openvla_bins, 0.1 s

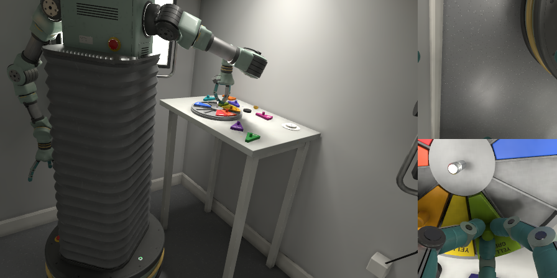R 69 -198 1499, -13 92 38, -34 -40 85, 8, tips 0 -11 146, 11 6 146, -11 6 146. L -821 178 1470, -13 91 38, 98 19 -12, 142, tips 0 82 147, 71 -41 147, -71 -41 147. Base. Camera 1288, 13 -91 -38

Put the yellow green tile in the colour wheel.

128 128 128 128 128 128 0 128 128 128 128 128 128 128 128 128 128 128 128 128 128 128 255 128 128 128 128 128 128 128 128 128 128 128 128
